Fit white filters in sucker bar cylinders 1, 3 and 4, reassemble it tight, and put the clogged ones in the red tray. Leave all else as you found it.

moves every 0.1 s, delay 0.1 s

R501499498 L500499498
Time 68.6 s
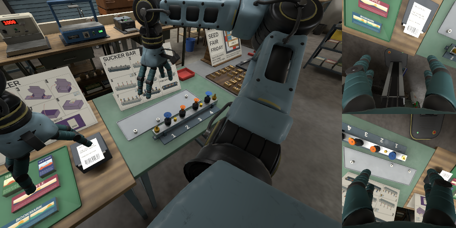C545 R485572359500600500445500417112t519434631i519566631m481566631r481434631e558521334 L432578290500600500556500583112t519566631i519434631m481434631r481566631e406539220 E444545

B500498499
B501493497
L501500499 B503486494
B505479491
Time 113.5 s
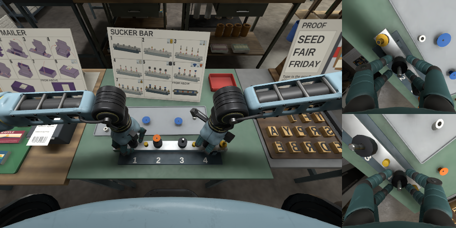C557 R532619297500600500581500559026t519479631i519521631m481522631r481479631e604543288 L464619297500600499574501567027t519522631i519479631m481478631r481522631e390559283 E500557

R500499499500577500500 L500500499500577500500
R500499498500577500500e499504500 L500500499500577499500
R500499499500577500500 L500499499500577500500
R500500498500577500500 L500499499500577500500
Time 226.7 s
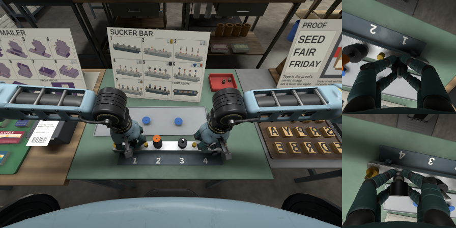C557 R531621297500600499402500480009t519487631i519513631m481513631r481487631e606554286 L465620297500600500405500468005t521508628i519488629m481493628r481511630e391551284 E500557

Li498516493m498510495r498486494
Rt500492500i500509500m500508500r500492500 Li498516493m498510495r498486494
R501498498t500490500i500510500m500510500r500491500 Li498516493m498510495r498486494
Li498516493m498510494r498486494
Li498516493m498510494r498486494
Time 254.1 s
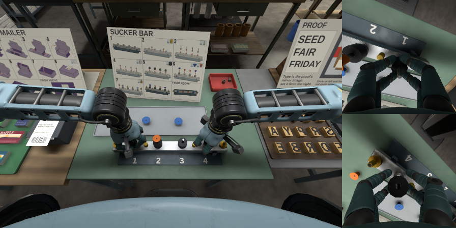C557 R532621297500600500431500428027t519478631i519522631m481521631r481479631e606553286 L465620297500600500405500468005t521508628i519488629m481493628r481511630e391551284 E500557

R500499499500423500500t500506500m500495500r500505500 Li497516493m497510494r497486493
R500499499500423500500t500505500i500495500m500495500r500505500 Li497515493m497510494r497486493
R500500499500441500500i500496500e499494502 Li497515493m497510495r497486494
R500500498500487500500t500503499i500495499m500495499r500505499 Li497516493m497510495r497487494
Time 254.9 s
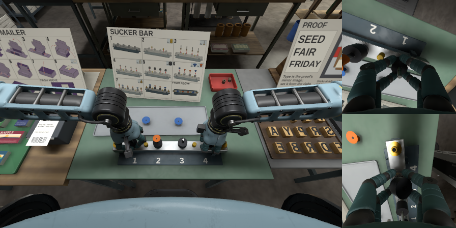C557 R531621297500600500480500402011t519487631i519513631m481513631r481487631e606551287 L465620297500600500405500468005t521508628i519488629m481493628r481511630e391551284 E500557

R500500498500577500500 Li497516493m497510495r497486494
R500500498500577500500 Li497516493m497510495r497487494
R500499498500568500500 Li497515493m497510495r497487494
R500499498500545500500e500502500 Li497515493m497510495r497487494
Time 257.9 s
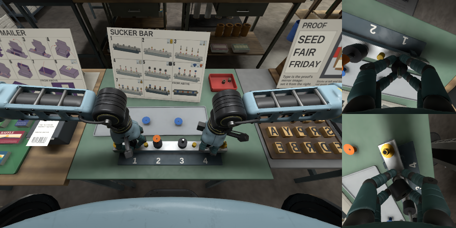C557 R531621297500600500459500409009t519488631i519513631m481513631r481487631e606553286 L465621297500600500405500468005t521508628i519488629m481493628r481511630e391551284 E500557

R500500498500576500500 Li497516493m497510495r497486494
R500500498500557500500e499504500 Li497516493m497510495r497486494
R500500498500533500500 Li497516493m497510495r497486494
Li497516493m497510494r497486493
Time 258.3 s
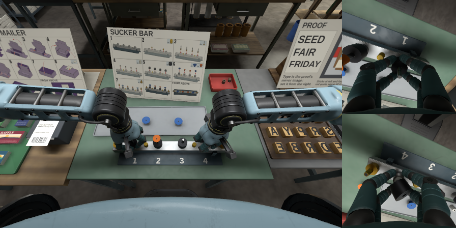C557 R532621297500600500403500475010t519487631i519513631m481513631r481487631e606554286 L465621297500600500405500468005t521508628i519488629m481493628r481511630e391551284 E500557

Li497515493m497510494r497486493
Li497515493m497510495r497486494
Li497516493m497510495r497487494
Rt500491500i500509500m500509500r500491500 Lt499497499i498510496m498506497r498492497
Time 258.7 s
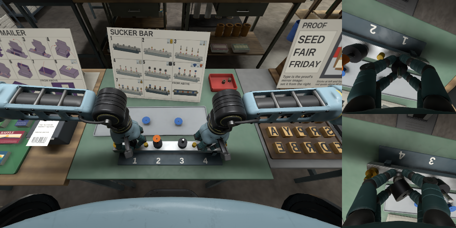C557 R532622297500600500402500481010t519487631i519513631m481513631r481487631e606554286 L465621297500600500405500468005t521508628i519488629m481493628r481511630e391551284 E500557

Rt500479500i500521500m500521500r500479500 L500497496t500499500i500502500m500501500r500499500
R500499499 Lt500502500i500498500m500498500r500502500
R500498499 Lt500504500i500496500m500496500r500503500
Ri500506500 Lt499509501i500492500m500490501r500508500
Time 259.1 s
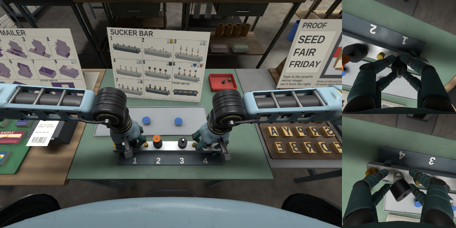C557 R532621297500600500402500481049t519467631i519532631m481532631r481468631e606554286 L464620297500600500405500468009t522510628i519485630m481491628r481513630e391551284 E500557

R501498498 L501498497t498514502i500490500m500485501r500511500
R501498498 L501496497t498515502i500490501m500483502r500509501
L501490498t498508502i500496501m500485502
R500498499 L500479499t498502501m500495501
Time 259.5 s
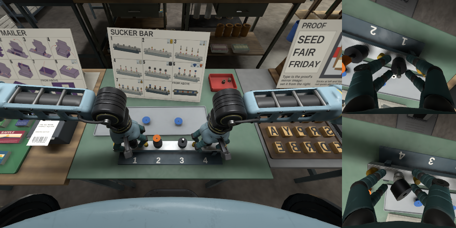C557 R532621297500600500402500481052t519466631i519534631m481534631r481466631e606554287 L464619297500600500405500469032t520524630i519476631m481477630r481523631e390551285 E500557

R499498500 L500464500m500501500
R499496500 L497453500m500503500
R499493499 L490452499
R499489499 L484461498
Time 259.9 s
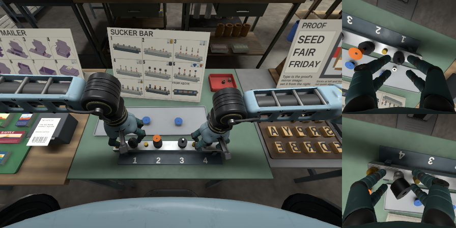C557 R531620297500600500402500481052t519466631i519534631m481534631r481466631e606554286 L464608297500600501405500468032t518524631i519476631m481475631r481524631e390547284 E500557

R498484499 L480475498
R498480500 L481487499
R498478500 L487495499
R498479500500497499500
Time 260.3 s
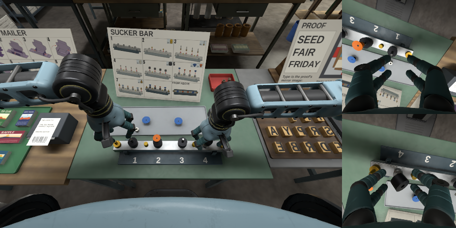C557 R531615298500600500402500481052t519466631i519534631m481534631r481466631e606552287 L458599297500600501405500468032t518524631i519476631m481475631r481524631e385543278 E500557

R498482500499490498500
R498486500498481496500
R498489500496473494500
R497492500494465493500e484493514
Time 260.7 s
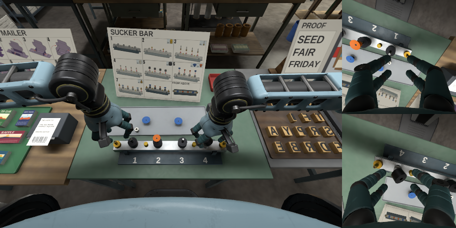C557 R530609298503600499405502468052t519466631i519534631m481534631r481466631e605550288 L457599297500600500405500468032t518524631i519476631m481475631r481524631e384544276 E500557

R496495500492458492500e480493516 Le500497500
R496497500490452492500e478493517
R496498500487447492500e474495518
R496498501485444492500e472500518
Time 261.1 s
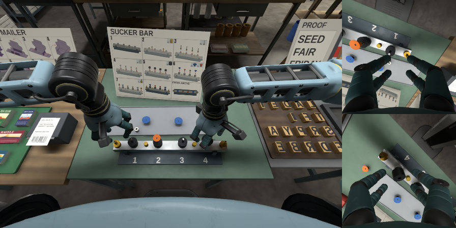C557 R529607298516598493439504421052t519466631i519534631m481534631r481466631e597546295 L457599297500600500405500468032t518524631i519476631m481475631r481524631e384542276 E500557

R496499501481441493500e472501517
R495500500479440494500t500505500i500495500m500495500r500505500e470495516
R495502500476440494500e468485515
R495502500475442496500t500505500i500495500m500495500r500505500e465479513
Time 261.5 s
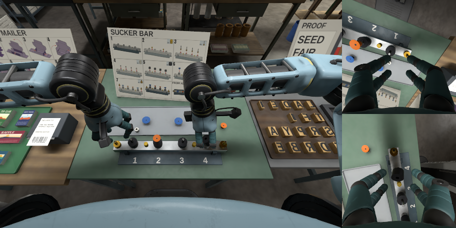C557 R528607298529595487494488401048t519468631i519532631m481532631r481468631e589547299 L457599297500600500405500468032t518524631i519476631m481475631r481524631e384543276 E500557

R496502501473445497500t500505500i500495500m500495500r500505500e466483511
R497502500473450498500t500504499i500495499m500495499r500505499e470483508
R498503500474455498500t500502500i500497500m500498500r500503500e471483506
R498504500476461499500m500499500
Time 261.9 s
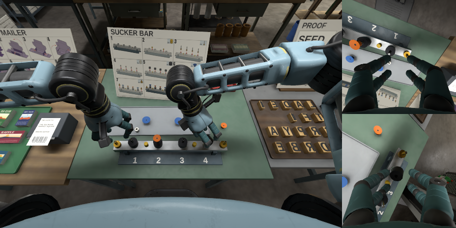C557 R527608298545587480555455429036t519474631i519526631m481526631r481474631e576539303 L457599297500600500405500468032t518524631i519476631m481475631r481524631e384542276 E500557

R498504500479468500500e477492504
R498504500482475500500e480493503
R499504500487482501500e484495502
R500503499492489501500
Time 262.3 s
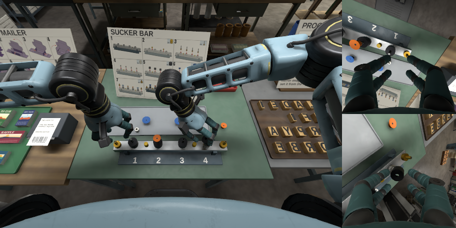C557 R527609299552582477572443460036t519474631i519526631m481526631r481474631e570537304 L457599297500600500405500468032t518524631i519476631m481475631r481524631e384543276 E500557

R501502499
R501501499499498500500
hold
hold
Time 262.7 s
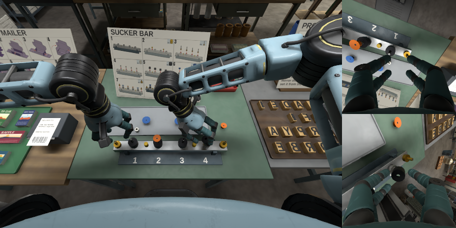C557 R526610299554581477575442468036t519474631i519526631m481526631r481474631e568537305 L457599297500600500405500468032t518524631i519476631m481475631r481524631e384543276 E500557

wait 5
L501499499
hold
hold
R503504500499499495500t500502500i500498500m500498500r500503500
R505508501499499491500t500506498i500492498m500493498r500508498e483501502
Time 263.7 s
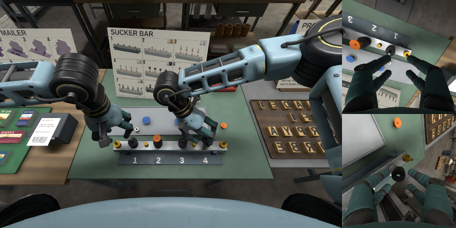C557 R526610299554581477574441468036t519474631i519526631m481526631r481474631e568537305 L457599297500600500405500468032t518524631i519476631m481475631r481524631e384543276 E500557

R506510500499499492500t500503499i500496499m500497499r500504499e483497501
R506509499t500506499i500491498m500491498r500509498e489495500
R506507498t500499501i500502501m500501501r500498501e496495499
R506505497t500504501i500497501m500497501r500503501e500500500 L502499499
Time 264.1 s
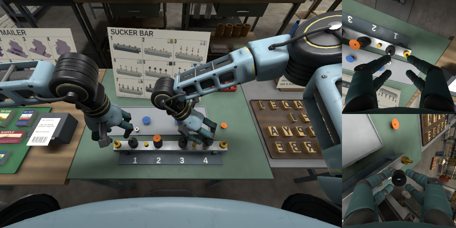C557 R529613299561576477569435469024t519479630i519519630m481520630r481481630e563536305 L457599297500600500405500468032t518524631i519476631m481475631r481524631e384542276 E500557

R505504498i500498501m500498501r500502501e501501500
R503502498t500505500
Rt500505500i500496500m500496500r500505500
R501500499t500505500i500496500m500496500r500505500
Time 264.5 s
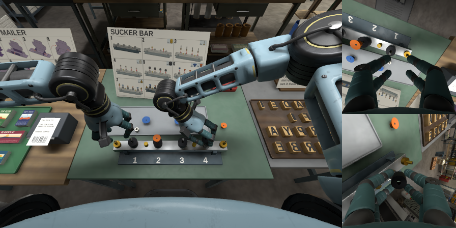C557 R529614299561576477570435469019t519483631i519518631m481518631r481483631e563536305 L457599297500600500405500468032t518524631i519476631m481475631r481524631e384542276 E500557

Ri500496500r500504500
Rt500501500i500499500m500500501r500501500
Rt500503498i500495498m500495498r500505498
Rt500506497i500490496m500489496r500510496
